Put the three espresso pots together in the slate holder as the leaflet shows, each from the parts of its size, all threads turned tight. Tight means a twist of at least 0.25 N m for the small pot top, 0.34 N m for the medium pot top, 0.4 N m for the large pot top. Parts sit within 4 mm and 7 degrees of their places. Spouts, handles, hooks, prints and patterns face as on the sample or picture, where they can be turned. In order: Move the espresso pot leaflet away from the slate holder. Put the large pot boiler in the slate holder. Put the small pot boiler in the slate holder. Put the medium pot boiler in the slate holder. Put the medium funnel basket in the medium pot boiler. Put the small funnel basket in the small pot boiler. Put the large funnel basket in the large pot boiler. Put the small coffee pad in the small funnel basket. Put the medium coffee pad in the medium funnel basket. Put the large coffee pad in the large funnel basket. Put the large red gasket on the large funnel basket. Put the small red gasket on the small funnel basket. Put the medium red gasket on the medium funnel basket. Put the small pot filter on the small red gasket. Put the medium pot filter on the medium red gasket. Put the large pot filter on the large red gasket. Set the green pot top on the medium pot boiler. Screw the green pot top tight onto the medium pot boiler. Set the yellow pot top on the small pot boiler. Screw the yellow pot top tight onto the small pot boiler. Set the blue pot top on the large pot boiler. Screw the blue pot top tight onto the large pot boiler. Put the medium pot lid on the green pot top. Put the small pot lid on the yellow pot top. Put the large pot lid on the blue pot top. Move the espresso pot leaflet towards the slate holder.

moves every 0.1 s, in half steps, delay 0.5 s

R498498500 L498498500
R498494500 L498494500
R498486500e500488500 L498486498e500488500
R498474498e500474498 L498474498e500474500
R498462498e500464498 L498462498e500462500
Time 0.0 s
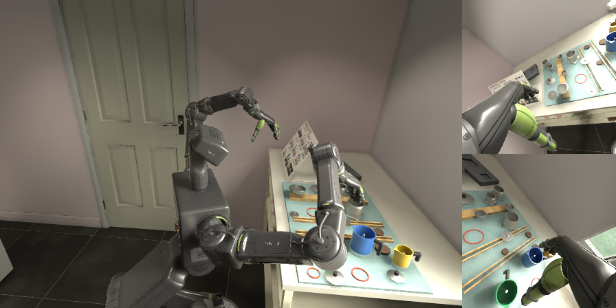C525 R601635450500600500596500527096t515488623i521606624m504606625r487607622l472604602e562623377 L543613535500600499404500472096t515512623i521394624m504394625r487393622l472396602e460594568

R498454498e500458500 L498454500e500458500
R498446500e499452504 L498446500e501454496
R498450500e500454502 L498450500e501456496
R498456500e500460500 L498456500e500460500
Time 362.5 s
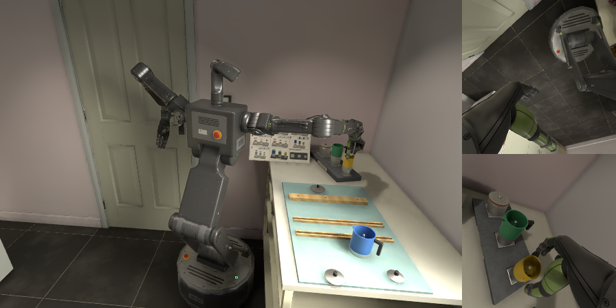C525 R673657593500600500557500582070t515504625i524589625m507589625r490540566l479539559e603597527 L399656632495530405515406470096t515512623i521394624m504394625r487393622l472396602e378557633

R498500501498460499500
hold
hold
hold
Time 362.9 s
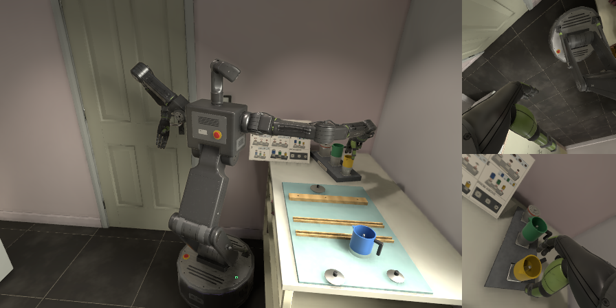C525 R673657593500600500499500600070t515504625i524589625m507589625r490540566l479539559e610607540 L399656632495530405515406470096t515512623i521394624m504394625r487393622l472396602e378557633

R498498499
R496506499
R494516498500500500500
R494524498
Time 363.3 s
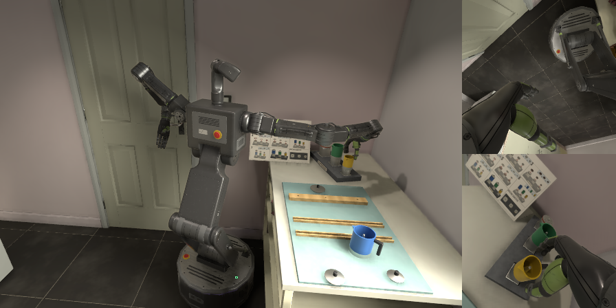C525 R673657594500600500481500598070t515504625i524589625m507589625r490540566l479539559e612610546 L399656632494530405515406470096t515512623i521394624m504394625r487393622l472396602e378557633

R496528499t500504500i500494500m500494500
R498522499t500510500i500488500m500488500
R500514500i500488500m500488500
Rt500509500i500495500m500499500
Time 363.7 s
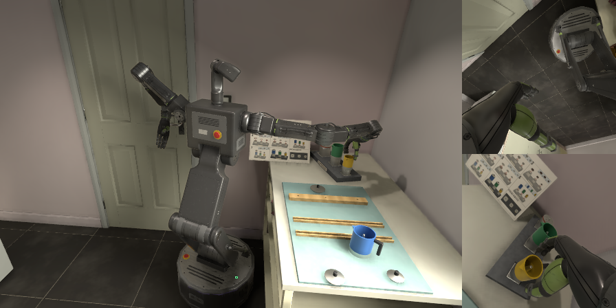C525 R673659593500600500481500598070t515504625i524589625m507589625r490540566l479539559e612610545 L399656632494530405515406470096t515512623i521394624m504394625r487393622l472396602e378557633

R498500499t500501500i499500500m500500499r500500499
Rt501513498i499494499m499494498r500500497l500501498
Rt502528493i499485497m499485496l501500497
Rt503537489i499480496m499481495r500500497l501501497
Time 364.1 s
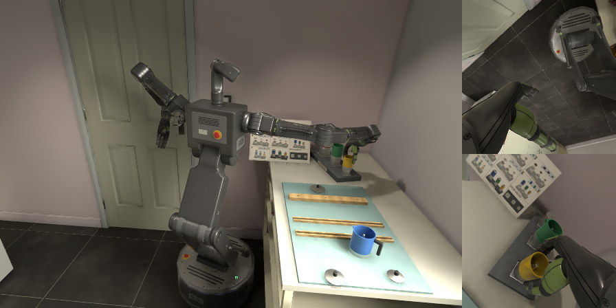C525 R673664593500600500481500598053t515512625i524580625m507580625r490540566l479539559e612611545 L399656632495530405515406470096t515512623i521394624m504394625r487393622l472396602e378557633

R498498499500504500500t503532491i498482497m500483496r500500497l501501498
R498496499500520500500t502532491i498478496m500479495l500500498
R498496499500542500500t502527493i498481497m500482496r500500497l500500498
R496498499500568500500t501522495i498485498m500485497l500500498
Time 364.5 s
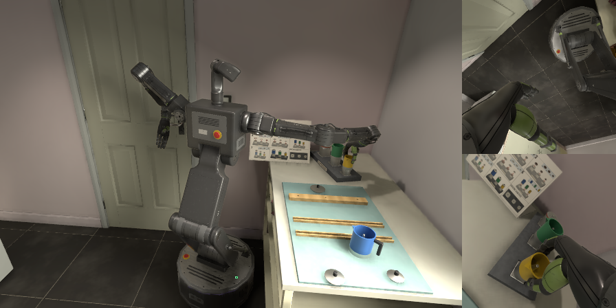C525 R673664593500600500481500598047t515517624i524578625m506579624r490541564l479539558e612611545 L399656632495530405515406470096t515512623i521394624m504394625r487393622l472396602e378557633

R497498497500586500500t501516497i498490498m500490498r499500497l500501498
R495498497500582500500t501510499i499493499m500493499l500501498
R494498498500572500500t501507499i499494499m500495499r500501497l500501498e476460467
R496500501500564500500t501505500i499495500
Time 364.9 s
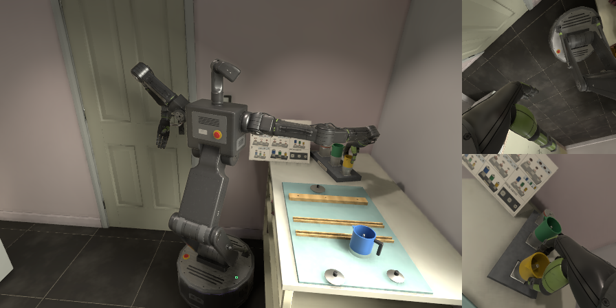C525 R673664593500600500497500600046t515516624i524577625m506577625r491540561l479540555e610608540 L399656632494530405515406470096t515512623i521394624m504394625r487393622l472396602e378557633

R496500501500560500500t501508499r500502499
R496500501499560502500t502514498i499492499m500493499
R494502500499558502500t502518497i499490498m500491498
R494502500498560501500t502518497m500490498r500501499
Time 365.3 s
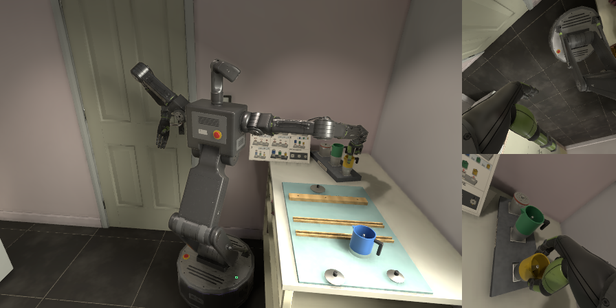C525 R672664593500600500554500584048t515515624i524577625m506577625r490541558l478541552e603596529 L399656632494530405515406470096t515512623i521394624m504394625r487393622l472396602e378557633

R496502501498568501500
R498502501499574502500t502517498
R498500501500570500500t502516498l500501499
R496500501498560499500t501515498m500491498
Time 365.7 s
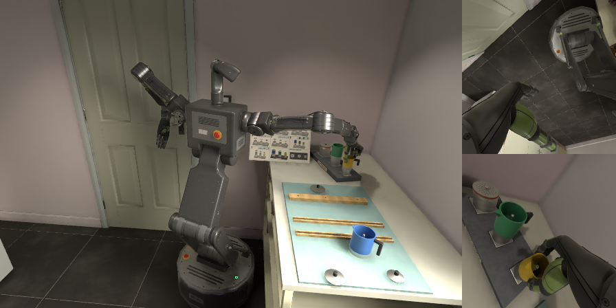C525 R672664593500600501585500553047t515515624i524577625m506577625r490542557l478541552e602589529 L399656632494530405515406470096t515512623i521394624m504394625r487393622l472396602e378557633

R496500501499540502500t500508499i499496500m500496499
R498500499499518502500t499500500i500501500m500501500l500499501
R498500499t500498500i500503500m500503500
Rt500496500i500504500m500504500
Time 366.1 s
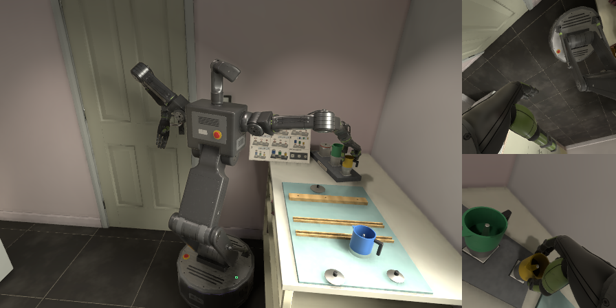C525 R672664593500600501600500504047t515515625i524577625m506577625r490543556l478542551e605592532 L399656632494530405515406470096t515512623i521394624m504394625r487393622l472396602e378557633

Rt500489500i500511500m500511500r500498502l501499502
Rt500491500i499511500r500499504l501498503
Ri499509500r500497505l501499505
Ri500502500r500499506l500499504
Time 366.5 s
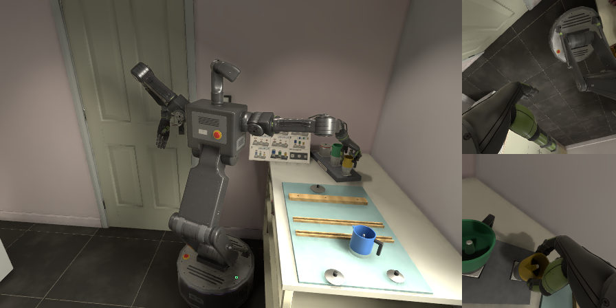C525 R672664593500600500599500485050t515514625i524579625m506579625r490543556l478541551e606596534 L399656632494530405515406470096t515512623i521394624m504394625r487393622l472396602e378557633

Ri500498500l500500503
Rr500501503l501499502
Rr500500502l500500502
R499494502r500500502l500500502
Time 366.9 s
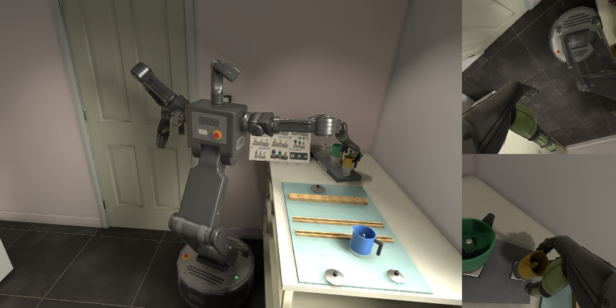C525 R672665593500600500599500486071t515504625i524591625m506589625r490541560l479539555e607596534 L399656632494530405515406470096t515512623i521394624m504394625r487393622l472396602e378557633

R499486502t500501500
R498476499
R498468499
R498466501
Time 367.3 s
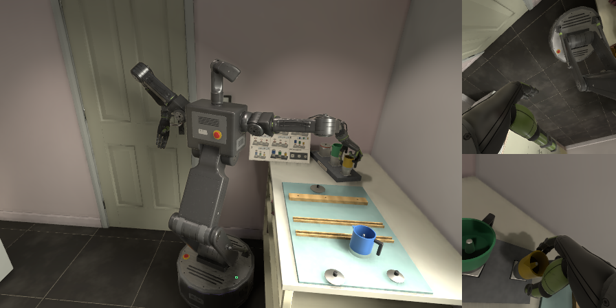C525 R672665593500600500599500486071t515504625i524590625m506590625r490541565l479539558e607596534 L399656632495530405515406470096t515512623i521394624m504394625r487393622l472396602e378557633

R498474501500488500500
R499486502500472500500
R500494500500452500500
R500498500500434500500
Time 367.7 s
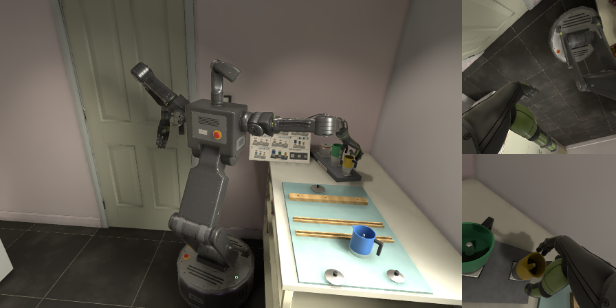C525 R672660593500600500599500486070t515504624i524590625m506590625r490541566l478539560e606595534 L399656632494530405515406470096t515512623i521394624m504394625r487393622l472396602e378557633

R500498500500428500500
R500498500501432498500
R501496498501436498500
R502496499501436498500e500532485
